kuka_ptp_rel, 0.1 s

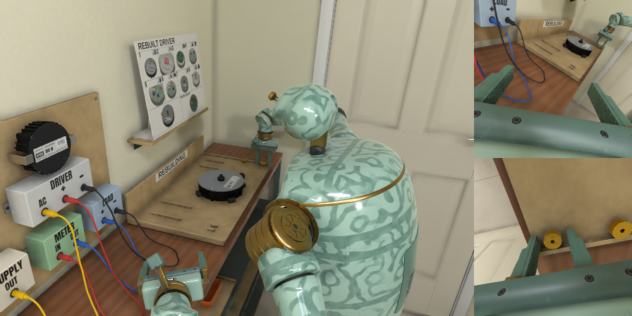R joints 125 71 -122 79 -109 93 -125, 520 -530 27, 1 0 -100, 98 22 1, 41. L joints -40 34 60 144 -69 66 -71, 329 301 147, 63 -75 -19, -75 -65 10, 110. Torso joints 203. Base. Camera -96 767 677, 46 -79 -40, -86 -51 3

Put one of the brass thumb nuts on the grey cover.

R: PTP_REL {A1 0.00, A2 -0.05, A3 0.00, A4 -0.08, A5 0.02, A6 0.04, A7 -0.06}
R: GRIP(11.6)
